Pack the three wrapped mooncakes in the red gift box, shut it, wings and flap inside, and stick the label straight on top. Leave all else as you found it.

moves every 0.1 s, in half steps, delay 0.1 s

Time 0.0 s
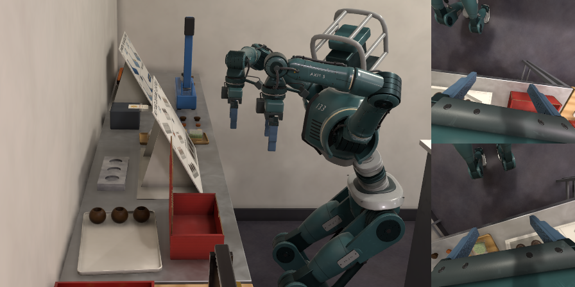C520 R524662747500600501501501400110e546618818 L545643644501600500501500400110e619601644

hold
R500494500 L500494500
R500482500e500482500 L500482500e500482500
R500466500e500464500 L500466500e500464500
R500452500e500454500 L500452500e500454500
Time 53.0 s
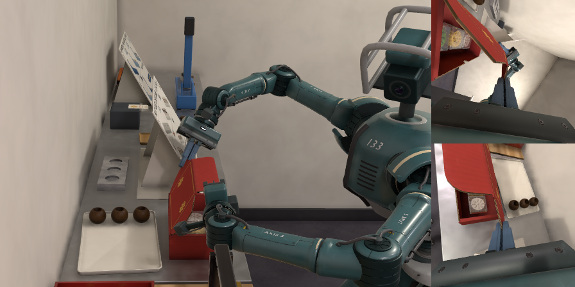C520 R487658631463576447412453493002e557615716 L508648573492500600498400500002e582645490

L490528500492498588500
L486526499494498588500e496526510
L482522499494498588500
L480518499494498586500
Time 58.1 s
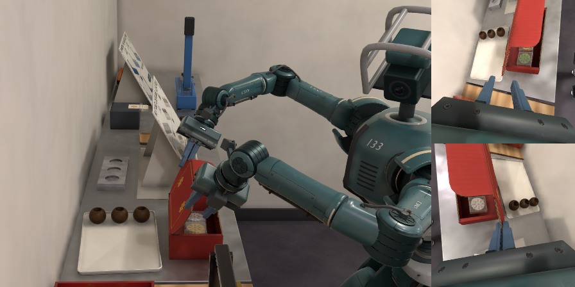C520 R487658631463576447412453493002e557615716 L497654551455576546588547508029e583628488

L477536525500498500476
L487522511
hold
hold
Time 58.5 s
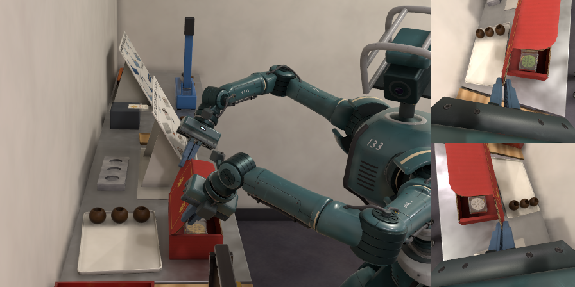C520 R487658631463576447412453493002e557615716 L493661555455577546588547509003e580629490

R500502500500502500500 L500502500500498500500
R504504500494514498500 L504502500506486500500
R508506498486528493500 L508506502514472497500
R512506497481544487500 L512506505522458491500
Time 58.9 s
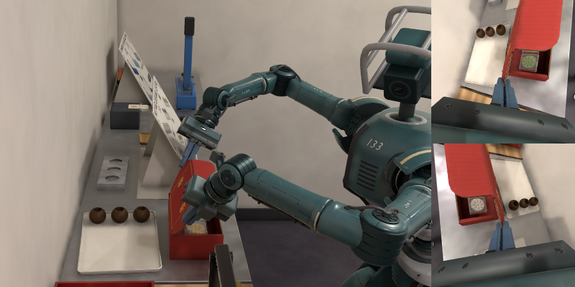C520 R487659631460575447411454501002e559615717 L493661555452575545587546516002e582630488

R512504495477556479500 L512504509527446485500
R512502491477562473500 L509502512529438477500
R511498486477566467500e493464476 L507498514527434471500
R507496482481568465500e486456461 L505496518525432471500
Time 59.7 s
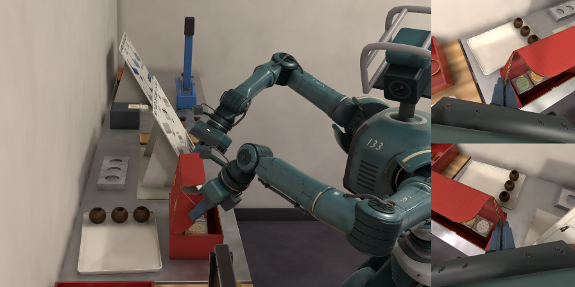C520 R491658625447580471444493582002e556601705 L496660561443580520541507591002e575624494

R509502472492566496500 L505502528510434496500
R511506474492560506500 L507508526510440508500
R515512477491552516500e487474437 L511512522507446518500
R517516483491540526500 L513518519507460526500
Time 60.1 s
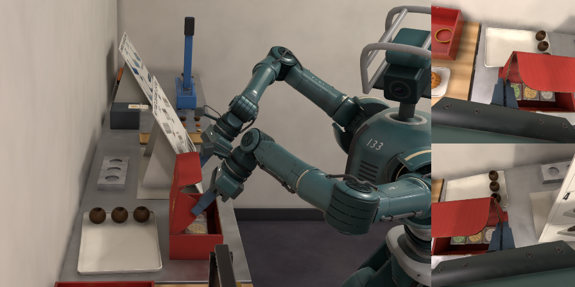C520 R493658621437577492487499599002e552595692 L497660566437578497496501600002e567620503

R519520489493528532500 L515522513505472534500
R516524493494514538500 L516526509500486538500
R516526497496504540500 L516528505498494540500
R514526501498500538500 L514528503496500538500
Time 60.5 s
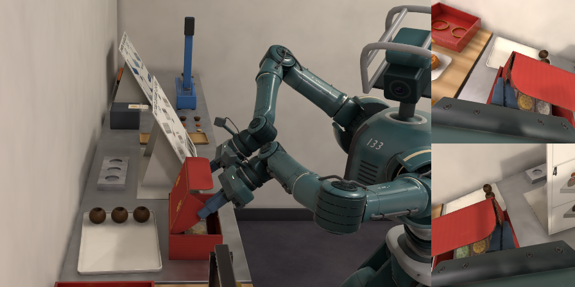C520 R497662619419558500503505600002e549596685 L500664569420558486479495598002e565625504

R512526501498500536500e479524465 L512526503496500536500
R508522498499500528500 L510522502497500528500e492514510
R506516498499500522500 L510518506499502520500e485452529
R504510498499500512500 L506512504499502512520e484418539
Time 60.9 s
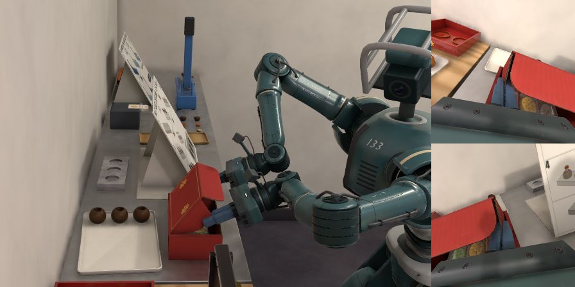C520 R499667619407537498501508600002e545601679 L503669569408537484480492598002e563626507

R502506498500500506500 L502508502e493444524
R500502498 L500504498498500500500e498482510
hold
hold
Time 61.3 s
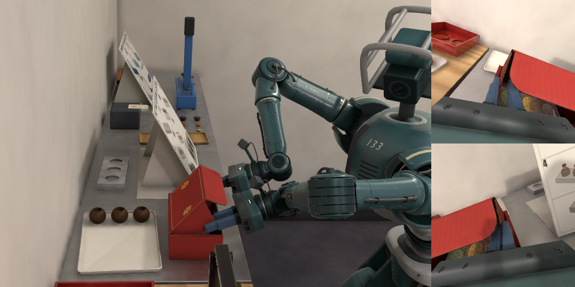C520 R499668619405532498501509600002e545602678 L503670569407532485481492598023e562619510

hold
L518494499
L548482498
L561468487489506485500
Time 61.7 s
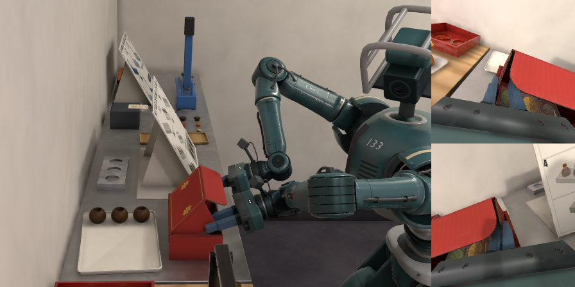C520 R499668619405533498501509600002e545602678 L506669569407533485481492598022e563619509

L548458466469516465500e562430453
L528454455456526448500
L516454459454532442500
L505458474458538442540
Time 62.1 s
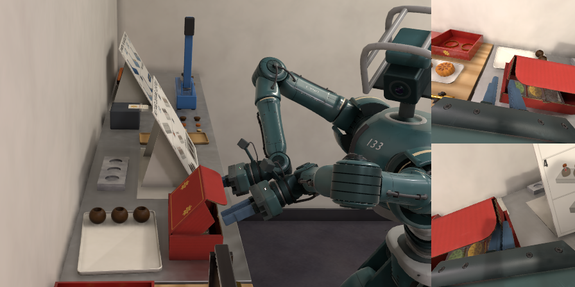C520 R499668619405533498501509600002e545602678 L514661562417554487495518598022e578604499

L496464494462544442540
L489470514464546442540
L485472529466550442533
L482476539470554443500
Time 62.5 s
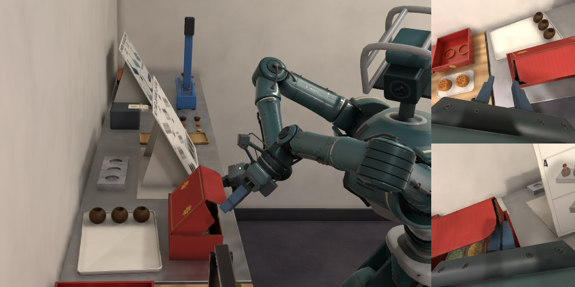C520 R499668619406533498501508600002e545602678 L514654561438578491530535589043e582597500

L482478543478556445500
L480480547484558447500
L480480551490562448500
L477488561496562448500
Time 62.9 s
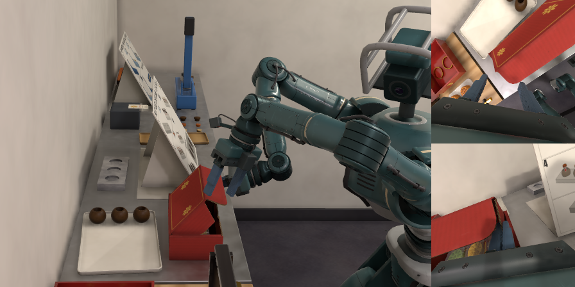C520 R499668619406533498501508600002e545602678 L509648571475597496579523557067e568595517

L473498573500560452500
L470508583502556458500
L472514583505546466500
L479516565507530476500
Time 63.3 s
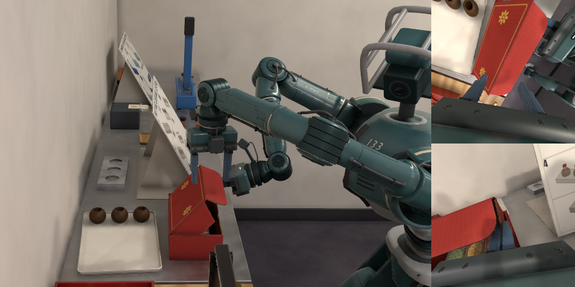C520 R499668619406533498501508600002e545602678 L504648587508600500598492519067e555603541

L489510532505514488500
hold
L498500498
hold
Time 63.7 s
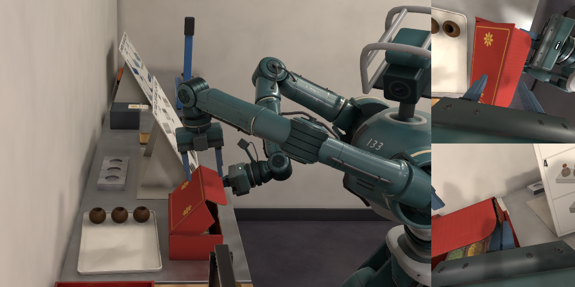C520 R499668619406533498501508600002e545602678 L502650593517599502598483509067e553606548

hold
hold
L498500498
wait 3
L502514500500500500488
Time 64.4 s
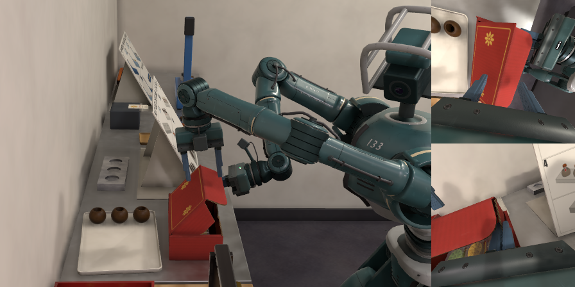C520 R499668619406533498501508600002e545602678 L502650593516599502598484510067e553606548

L504528500
L506536500500502500500
R500502500500500500520 L506534500
L504522500
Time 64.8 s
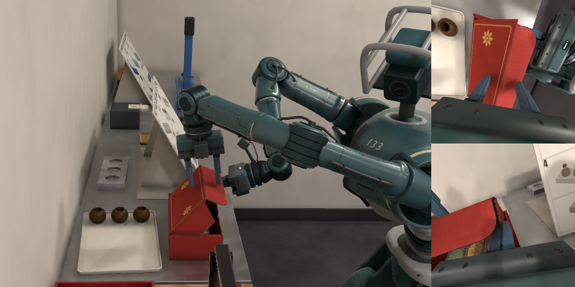C520 R499668619406533498501508600005e545602678 L503656593516599501598484509055e552608545

hold
hold
R504498500
R530488507
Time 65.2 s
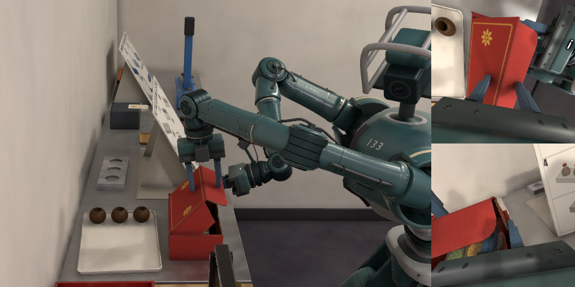C520 R500668619406533498501508600022e545602678 L503657593516599502598484509055e552608544

R555476520500502498500 L502504500500500502500
R550462550503502488500e533460559 L506510500497500512500
R527452577503500478500e561446607 L510518502497500522496
R508450586501500474500e577452623 L510520502499500532500
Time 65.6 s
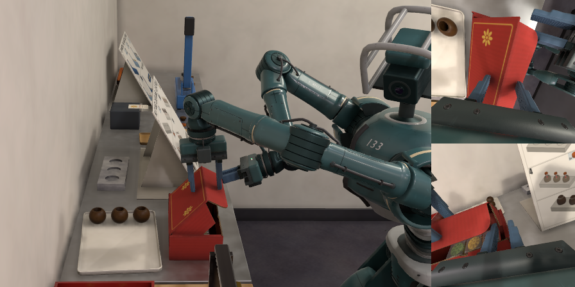C520 R508662626407538499502507600022e548598683 L503658593510600501599490509055e553607542

R501458578503498476526e577474615 L506520502498500538494
R489460570513490485500e567504607 L502516500496500540500e524472463
R477460571524482493500e561534607 L498512500496500538493e521472475
R468460585534476497500e565566615 L494508500497500534500
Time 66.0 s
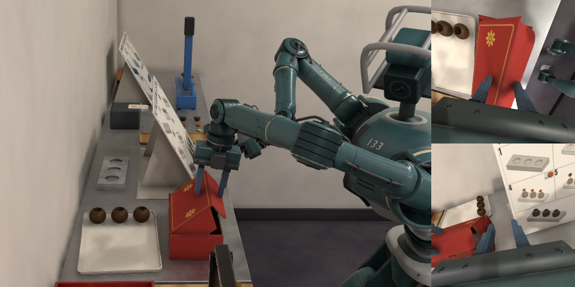C520 R506652644414551497496498600044e566595714 L504661593479598498597521509042e558601532

R468464601540472500500e577588617 L494508500499500532496
R475478615540470500500e589600608 L492506500499500530500
R483492621538472502500e598598590 L494504500497500528497
R489500622536472502500e601598570 L494506500497500524500
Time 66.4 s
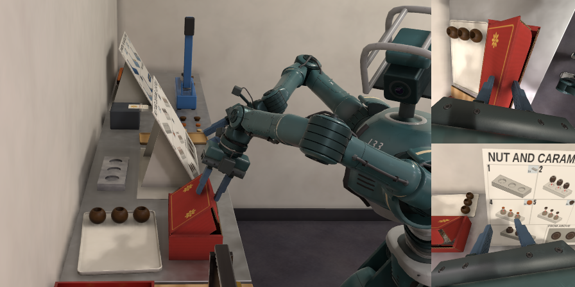C520 R501647663415552494478475594048e579609731 L503662593460592497591540508036e560598530

R491500622536472502500 L498510500499500522500
R491500622536472502500 L502516500499500520500
R489502622536472502500 L506520500499500522500
R489502622536472502500 L506522500497500522500
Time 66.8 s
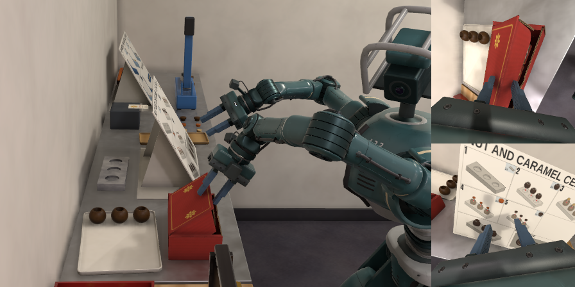C520 R499647692416553490459450576048e603632744 L504665593444582496582557507036e562596529

R491502622536472504500 L506522498497500522500
R491502620536472504500 L506522500497500522500
R491502620536472504500 L506522500499498516514
R491500620536472504500 L510516498500498490500
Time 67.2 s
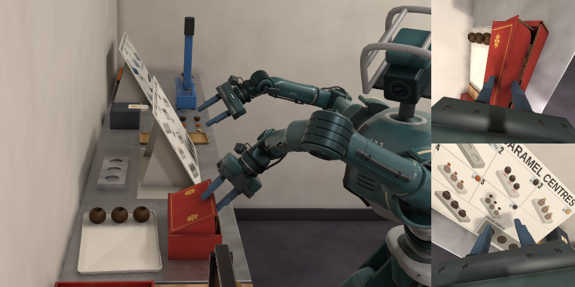C520 R497647717417554486447433552048e611640744 L505669593432573494572569507036e561596531

R491500618534472505500e502512498 L516510499502500462520
R491500606530476505500 L514506501504500452500
R492500586526480503500 L514508503504500458500
R496502550516488501500 L514518503503500468500
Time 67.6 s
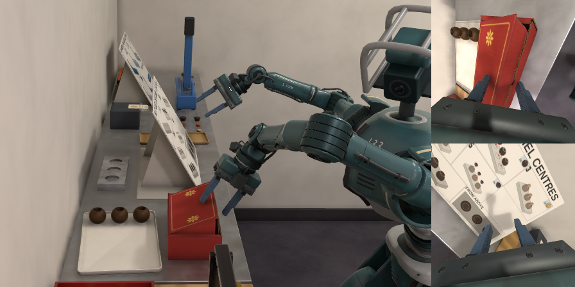C520 R495647739418555483443423528048e611641744 L508670593454589496588546508057e560598529

R497500518 L514524503501502478500
R500500502502500500500 L510530502501502486500
L508530500500500490500
L504528500
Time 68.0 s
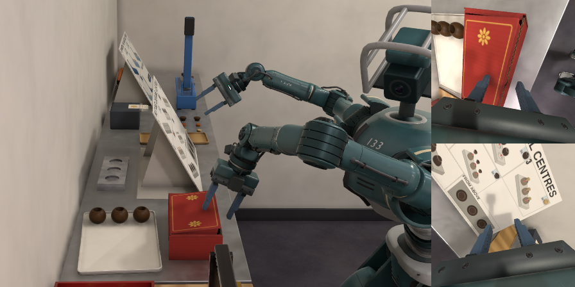C520 R495647741418555483442422524048e611640744 L510675594464593497593536508057e559601529

L502524500500500496500
L502518500
L502512500
hold
